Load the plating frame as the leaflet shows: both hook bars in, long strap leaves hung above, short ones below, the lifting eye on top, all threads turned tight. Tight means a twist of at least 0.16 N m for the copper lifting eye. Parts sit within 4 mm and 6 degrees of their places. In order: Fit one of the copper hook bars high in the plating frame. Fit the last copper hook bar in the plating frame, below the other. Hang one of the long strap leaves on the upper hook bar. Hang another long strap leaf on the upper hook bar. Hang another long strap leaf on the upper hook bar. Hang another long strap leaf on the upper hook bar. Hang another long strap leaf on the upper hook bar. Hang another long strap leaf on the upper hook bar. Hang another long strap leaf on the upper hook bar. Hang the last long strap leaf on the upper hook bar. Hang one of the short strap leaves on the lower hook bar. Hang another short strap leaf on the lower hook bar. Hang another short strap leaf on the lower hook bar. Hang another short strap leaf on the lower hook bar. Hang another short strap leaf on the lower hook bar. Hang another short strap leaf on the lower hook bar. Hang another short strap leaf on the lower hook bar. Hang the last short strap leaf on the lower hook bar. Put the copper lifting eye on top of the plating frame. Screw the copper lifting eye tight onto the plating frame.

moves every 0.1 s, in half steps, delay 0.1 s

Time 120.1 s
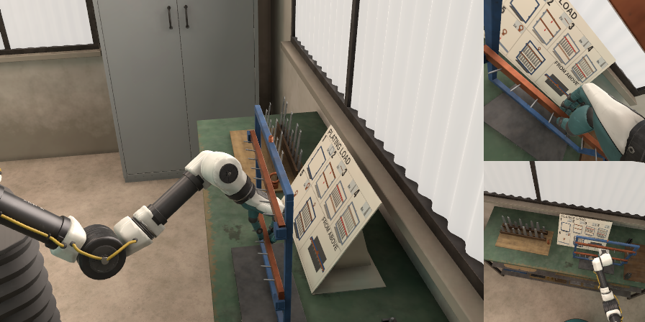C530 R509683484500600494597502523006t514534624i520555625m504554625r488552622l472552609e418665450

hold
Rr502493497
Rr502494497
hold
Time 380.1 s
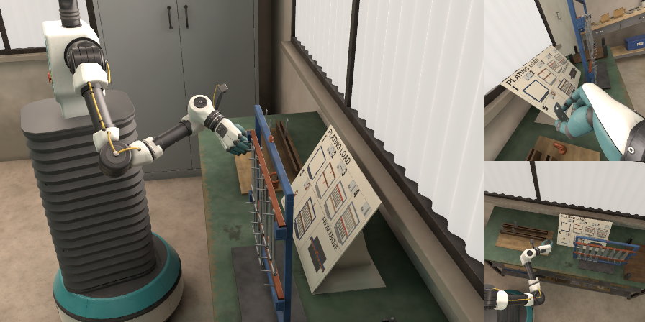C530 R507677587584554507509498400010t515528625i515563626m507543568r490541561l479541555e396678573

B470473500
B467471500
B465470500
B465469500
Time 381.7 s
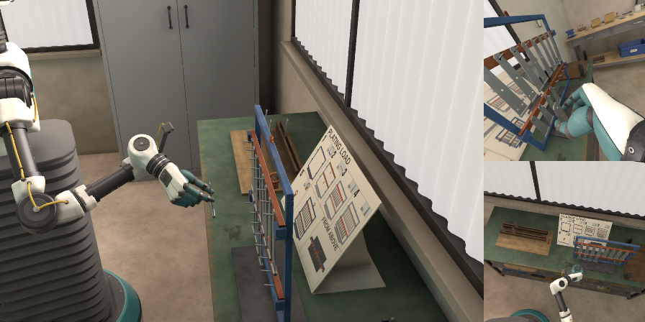C530 R472677517584554507509499400010t516527625i515562626m507543568r490541560l479541554e362679505

B480482500
B483485500
B487488500
B490491501
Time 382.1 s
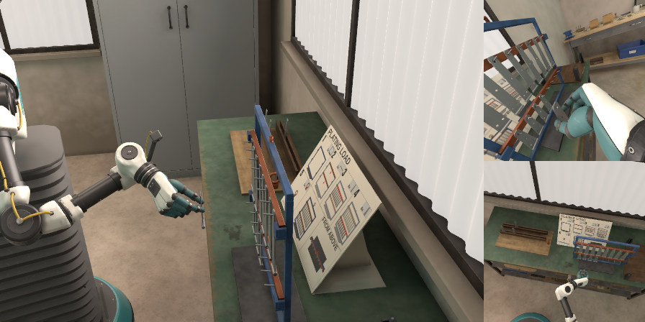C530 R466677506584554507509499400010t517527625i515562626m507543568r490541560l479541554e357679494

B494495500
hold
hold
hold
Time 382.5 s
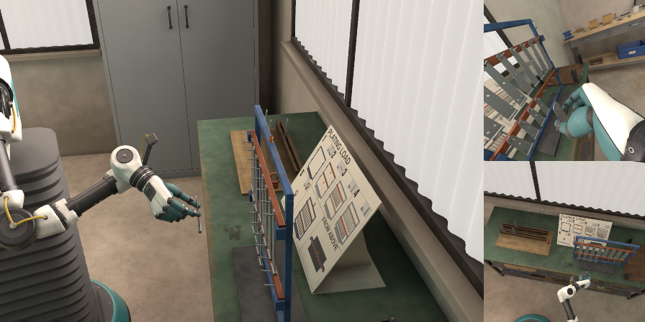C530 R465677503584554507509499400010t517527625i515562626m507543568r490541560l479541554e355679491

Rt499505499
hold
hold
hold
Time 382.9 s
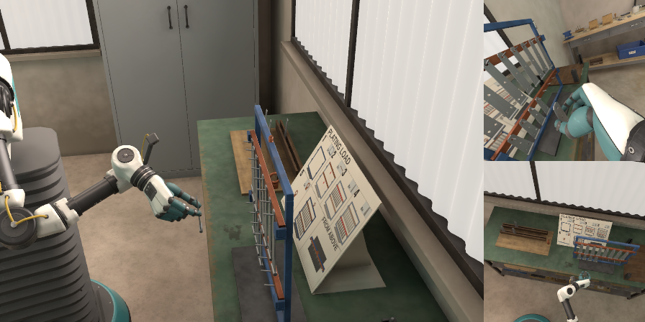C530 R465677503584554507509498400010t516528625i515562626m507543568r490541560l479541554e355679491

hold
R517504486
R535514467
R555524448
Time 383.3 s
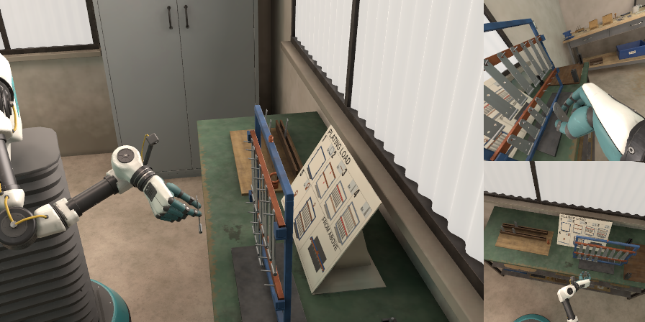C530 R466678502584554507509498400010t515527625i515562626m507543568r490541560l479541554e356678490

R566528438
R573530432499500502500
R573532430
R573532432
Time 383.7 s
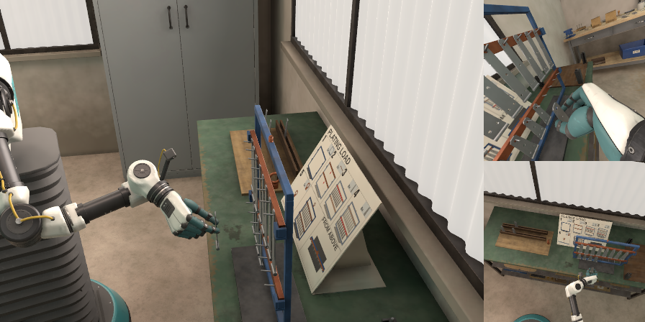C530 R479684490583555507509499400010t515527625i515562626m507543568r490541560l479541554e361676491

R571530436t502506499
R567524451500500500500
R557518471
R538510491
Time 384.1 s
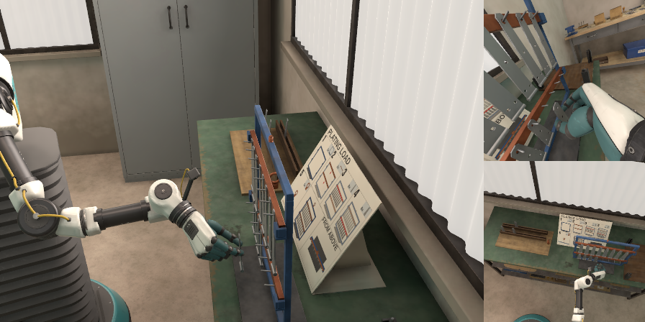C530 R493690478583555507510499400010t516528625i515563626m507543568r490541560l479541554e371676498

R519504499
hold
hold
hold
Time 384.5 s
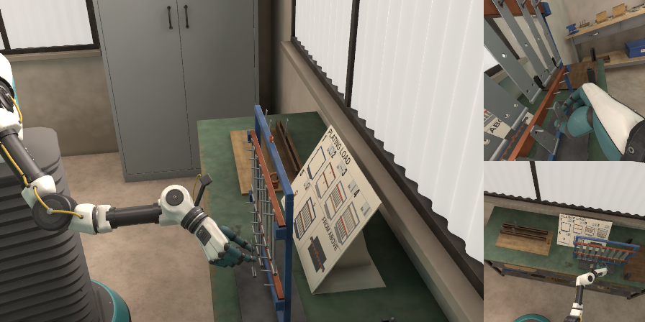C530 R499692476583555507510499400010t516528625i515563626m507543568r490541560l479541554e376676503

hold
Rt500505499
hold
hold
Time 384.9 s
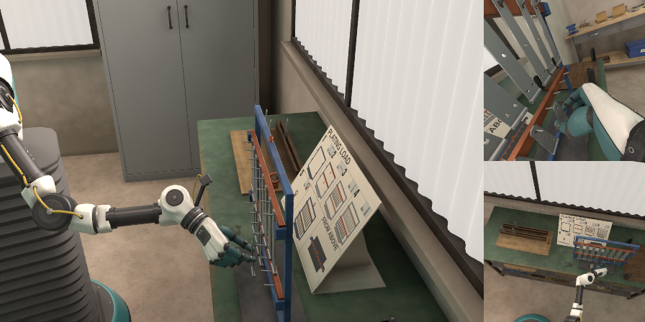C530 R499692476583555507509499400010t516528625i515563626m507543568r490541560l479541554e376676503

hold
hold
R496492501
hold
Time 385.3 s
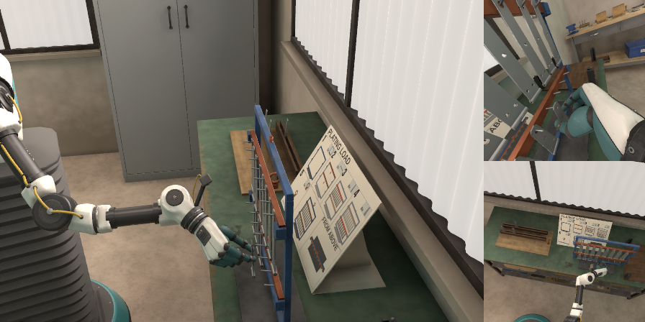C530 R499692476583555507509499400010t516528625i515563626m507543568r490541560l479541554e376676503

hold
hold
R503496503500502500500
R508494507
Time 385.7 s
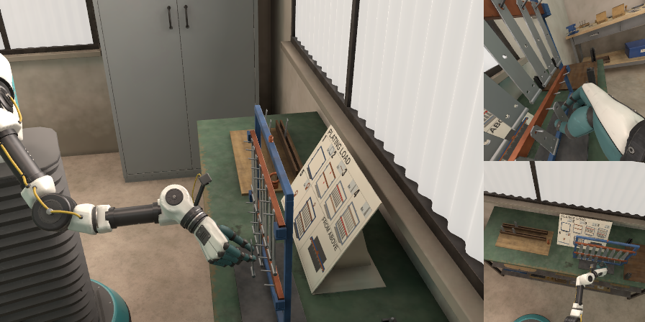C530 R498692476583555507509499400010t516528625i515563626m507543568r490541560l479541554e376676503

R513496506
R513498504
R513500504
R511498503
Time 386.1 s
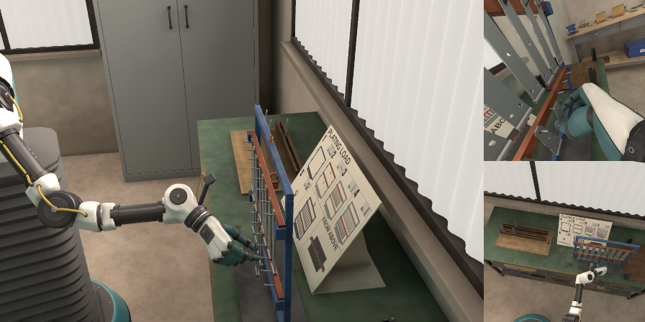C530 R501692477583555506509499400010t516528625i515563626m507543568r490541560l479541554e379676506

R506496502
hold
hold
R508500502
